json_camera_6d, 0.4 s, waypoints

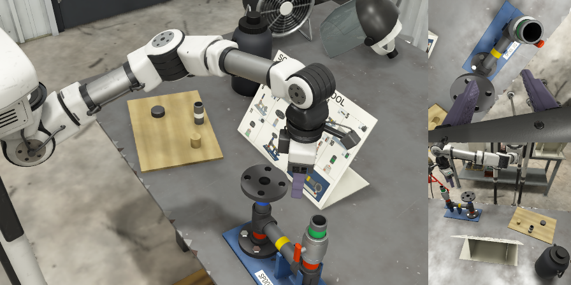R 166 73 999, 2 76 66, -19 65 -74, 61. Base. Camera 1045, -1 -75 -66
{"arm": {"position": [0.166, 0.073, 0.999], "rotation": [0.982, 0.113, -0.152, -0.189, 0.645, -0.740], "gripper": 0.061}, "base": [0.000, 0.000, 0.000]}

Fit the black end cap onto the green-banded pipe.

{"arm": {"position": [0.094, 0.015, 1.118], "rotation": [0.983, 0.112, -0.142, -0.181, 0.646, -0.742], "gripper": 0.061}, "base": [0.000, 0.000, 0.000]}
